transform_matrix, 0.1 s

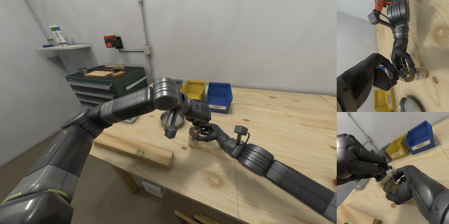R 534 75 92, 0 94 -33, 100 1 0, 45, tips 15 18 124, 21 78 125, 5 79 126, -12 76 122, -28 83 110. L 530 77 155, 51 12 -85, -25 97 -1, 21, tips 7 -26 124, 19 -61 124, 5 -62 125, -11 -43 56, -22 -42 51. Camera 164 35 469, 74 34 -58, 38 -92 -6
right matrix: -0.005 1.000 -0.004 0.534 0.332 0.005 0.943 0.075 0.943 0.003 -0.332 0.092; gripper: 0.045; thumb: 0.015 0.018 0.124; index: 0.021 0.078 0.125; middle: 0.005 0.079 0.126; ring: -0.012 0.076 0.122; little: -0.028 0.083 0.110
left matrix: -0.824 -0.255 0.506 0.530 -0.224 0.967 0.123 0.077 -0.521 -0.012 -0.854 0.155; gripper: 0.021; thumb: 0.007 -0.026 0.124; index: 0.019 -0.061 0.124; middle: 0.005 -0.062 0.125; ring: -0.011 -0.043 0.056; little: -0.022 -0.042 0.051

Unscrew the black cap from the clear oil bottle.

right matrix: 0.009 1.000 0.014 0.534 0.339 -0.016 0.941 0.074 0.941 -0.004 -0.339 0.085; gripper: 0.031; thumb: 0.016 0.068 0.102; index: 0.021 0.050 0.118; middle: 0.005 0.055 0.118; ring: -0.012 0.065 0.119; little: -0.028 0.084 0.110
left matrix: -0.765 -0.433 0.476 0.533 -0.370 0.901 0.226 0.081 -0.527 -0.003 -0.850 0.158; gripper: 0.005; thumb: 0.028 -0.078 0.092; index: 0.020 -0.038 0.115; middle: 0.005 -0.039 0.112; ring: -0.010 -0.043 0.056; little: -0.021 -0.041 0.051
